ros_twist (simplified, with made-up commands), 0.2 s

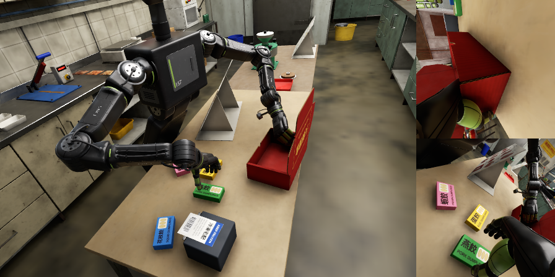R 331 -241 863, 1 0 -100, -25 97 -1, 72, tips 15 3 125, 21 89 125, 4 90 125, -13 90 122, -28 94 107. L 505 166 807, 73 17 -66, -11 99 13, 8, tips 15 -34 125, 21 -57 126, 4 -59 125, -13 -54 121, -28 -56 109. Base. Camera 782 -686 1455, -55 62 -56, 80 59 -14

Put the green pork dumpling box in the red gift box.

right_twist: {linear: {x: 0.009, y: 0.001, z: -0.152}, angular: {x: 0.00, y: 0.00, z: 0.00}}
right_gripper: {position: 0.055}
right_thumb: {thumb_x: 0.000, thumb_y: 0.021, thumb_z: 0.001}
right_index: {index_x: 0.000, index_y: -0.009, index_z: 0.001}
right_middle: {middle_x: 0.000, middle_y: -0.012, middle_z: 0.001}
right_ring: {ring_x: 0.000, ring_y: -0.023, ring_z: 0.000}
right_little: {little_x: 0.000, little_y: -0.027, little_z: 0.002}
left_twist: {linear: {x: 0.000, y: 0.000, z: 0.000}, angular: {x: 0.00, y: 0.00, z: 0.00}}
left_gripper: {position: 0.007}
left_thumb: {thumb_x: 0.000, thumb_y: 0.006, thumb_z: 0.001}
left_index: {index_x: 0.000, index_y: 0.000, index_z: 0.000}
left_middle: {middle_x: 0.000, middle_y: 0.000, middle_z: 0.000}
left_ring: {ring_x: 0.000, ring_y: 0.000, ring_z: 0.000}
left_little: {little_x: 0.000, little_y: 0.000, little_z: 0.000}
cmd_vel: {linear: {x: 0.000, y: 0.000}, angular: {z: 0.00}}
